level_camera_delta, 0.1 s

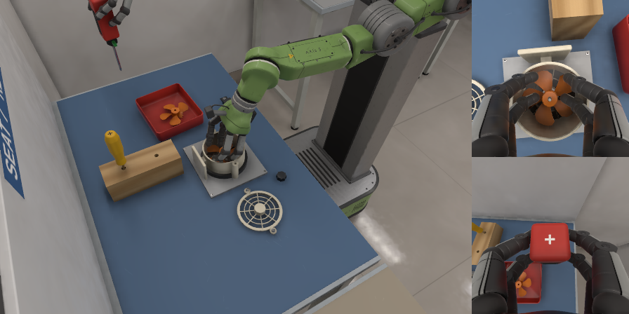R -332 451 808, -59 71 -38, -55 0 84, 35, tips 18 -26 146, 18 25 146, -18 25 146, -18 -26 146. L -42 690 564, -40 90 -17, -37 1 93, 35, tips 18 26 147, 18 -25 147, -18 -24 146, -18 24 146. Base. Camera 747, 0 79 62, 100 -1 0

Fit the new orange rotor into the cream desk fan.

R500499500500500500485t500530486i502458478m502459479r502541480 L501496501500501499500t500500500i500500500m500497501r500504501 B500500500
